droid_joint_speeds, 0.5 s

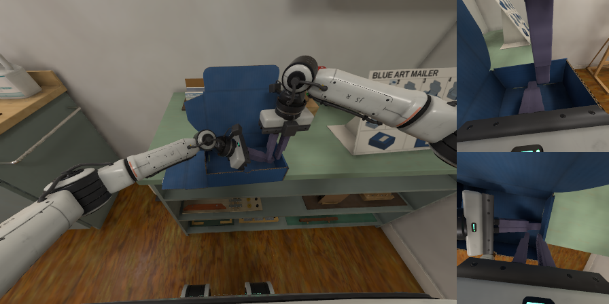R joints 85 36 -80 94 -93 97 53, 486 -163 70, 0 0 -100, 9 -100 0, 20. L joints 60 15 -76 76 -77 37 -50, 512 -167 19, 8 -88 -47, -100 -9 -1, 0. Torso joints 304. Base. Head -2 47. Camera 149 -2 453, 68 -2 -73, -3 -100 0

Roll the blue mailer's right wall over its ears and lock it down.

[0.12, -0.01, 0.00, -0.02, 0.10, 0.07, 0.01, 0.84, 0.00, 0.00, 0.00, 0.00, 0.00, 0.00, -0.01, 1.00, 0.002, 0.000, 0.000, 0.000, 0.00, 0.00]
